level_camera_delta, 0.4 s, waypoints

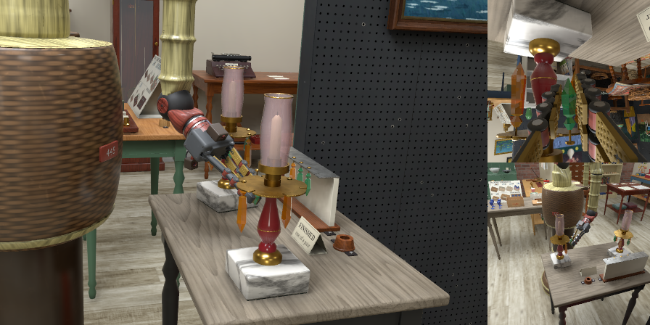R 37 365 1105, 65 54 -54, 64 0 77, 17. Base. Camera 524, 1 26 96, 100 -6 0

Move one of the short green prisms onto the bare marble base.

R504501487500500500495 B500500500
